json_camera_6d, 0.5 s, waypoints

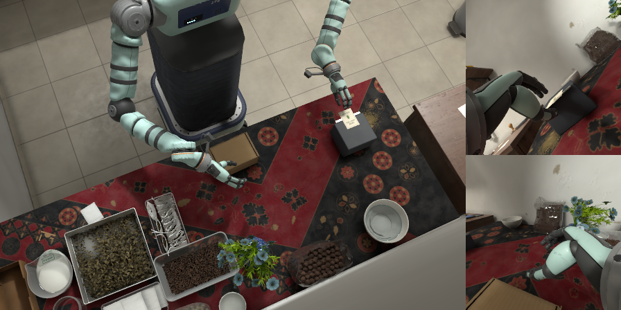R 19 58 1530, 71 -1 71, 44 79 -43, 55, tips 12 5 105, 18 74 105, 3 73 105. L 395 -182 1670, 28 88 38, -29 -30 91, 35, tips 13 -15 104, 18 -62 105, 4 -63 105. Base. Camera 2318, 4 -35 -94
{"right": {"position": [0.019, 0.058, 1.530], "rotation": [0.559, -0.609, -0.563, 0.435, 0.793, -0.426], "gripper": 0.055, "thumb": [0.012, 0.005, 0.105], "index": [0.018, 0.074, 0.105], "middle": [0.003, 0.073, 0.105]}, "left": {"position": [0.395, -0.182, 1.670], "rotation": [-0.914, 0.368, -0.172, -0.291, -0.298, 0.909], "gripper": 0.035, "thumb": [0.013, -0.015, 0.104], "index": [0.018, -0.062, 0.105], "middle": [0.004, -0.063, 0.105]}, "base": [0.000, 0.000, 0.000]}

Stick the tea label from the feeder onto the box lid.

{"right": {"position": [0.018, 0.058, 1.530], "rotation": [0.558, -0.608, -0.564, 0.436, 0.794, -0.425], "gripper": 0.055, "thumb": [0.012, 0.006, 0.105], "index": [0.018, 0.074, 0.105], "middle": [0.003, 0.074, 0.105]}, "left": {"position": [0.404, -0.158, 1.674], "rotation": [-0.914, 0.368, -0.172, -0.267, -0.225, 0.937], "gripper": 0.019, "thumb": [0.013, -0.023, 0.104], "index": [0.017, -0.053, 0.105], "middle": [0.004, -0.054, 0.105]}, "base": [0.000, 0.000, 0.000]}
